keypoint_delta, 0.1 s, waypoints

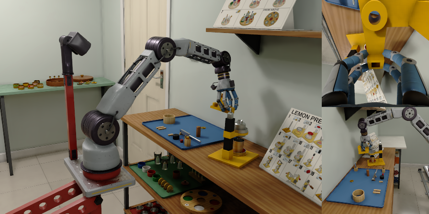R 348 419 1526, 17 94 -31, 75 8 66, 29, tips 19 -22 146, 18 23 146, -18 23 146, -18 -22 146. Base. Camera 1449, 0 26 96, 100 -1 0

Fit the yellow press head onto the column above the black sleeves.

R512464445460494498453493447t500528487i500460479m500461480r500538480 B500500500
